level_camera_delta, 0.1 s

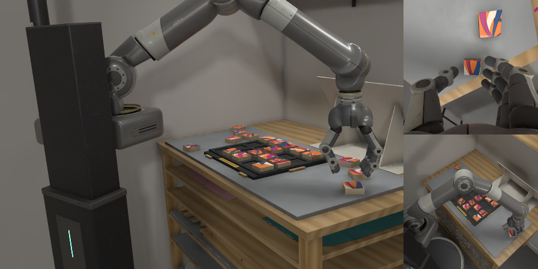R 382 398 1148, 2 100 0, 99 -2 -17, 55, tips 0 -40 176, 30 38 178, 0 38 178, -30 38 178. Base. Camera 482, -2 24 97, 100 6 0

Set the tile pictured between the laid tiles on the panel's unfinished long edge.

R505510488500496499501t500500500i500501500m500500500r500500500 B500500500
